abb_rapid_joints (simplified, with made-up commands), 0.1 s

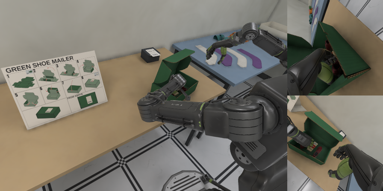R joints 79 50 -62 112 68 -82 38, 499 -173 1061, -2 0 -100, 94 35 -2, 52, tips 15 13 124, 21 80 125, 4 81 125, -13 81 122, -28 83 109. L joints 57 27 -79 90 37 -51 -8, 549 43 812, 41 25 -88, -37 92 9, 52, tips 15 -12 124, 21 -79 125, 4 -78 125, -12 -78 122, -28 -76 110. Torso joints 432. Base. Camera -103 620 1516, 64 -39 -66, -42 -90 12
T_ROB_R: MoveAbsJ [78.9,50.1,-62.5,112.3,68.2,-81.9,37.7], v10, fine, tool0;
T_ROB_R: g_MoveTo 52.3;
T_ROB_R: Set_thumb [14.7,13.0,124.2];
T_ROB_R: Set_index [21.1,79.7,125.1];
T_ROB_R: Set_middle [4.2,80.8,125.5];
T_ROB_R: Set_ring [-12.7,80.8,121.9];
T_ROB_R: Set_little [-27.7,82.9,109.5];
T_ROB_L: MoveAbsJ [56.9,26.5,-78.7,89.7,36.9,-50.6,-8.1], v10, fine, tool0;
T_ROB_L: g_MoveTo 51.8;
T_ROB_L: Set_thumb [14.6,-11.9,124.4];
T_ROB_L: Set_index [20.8,-79.0,125.2];
T_ROB_L: Set_middle [3.6,-78.3,125.4];
T_ROB_L: Set_ring [-12.0,-78.0,122.0];
T_ROB_L: Set_little [-27.6,-75.7,109.8];
Set_torso [432.5];
Set_base [0.0,0.0,0.0];

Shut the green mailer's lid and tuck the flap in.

T_ROB_R: MoveAbsJ [82.4,40.7,-64.1,105.3,66.6,-84.1,39.0], v400, fine, tool0;
T_ROB_R: g_MoveTo 52.5;
T_ROB_R: Set_thumb [14.8,12.8,124.2];
T_ROB_R: Set_index [21.1,79.9,125.1];
T_ROB_R: Set_ring [-12.8,80.6,121.8];
T_ROB_L: MoveAbsJ [58.2,27.0,-78.2,92.2,37.0,-53.0,-7.3], v100, fine, tool0;
T_ROB_L: g_MoveTo 52.3;
T_ROB_L: Set_thumb [14.7,-12.8,124.3];
T_ROB_L: Set_index [20.7,-80.6,124.5];
T_ROB_L: Set_middle [3.7,-79.5,125.0];
T_ROB_L: Set_ring [-12.0,-80.4,121.9];
T_ROB_L: Set_little [-27.7,-82.4,108.9];
Set_torso [433.3];
Set_base [-0.1,0.2,0.0];
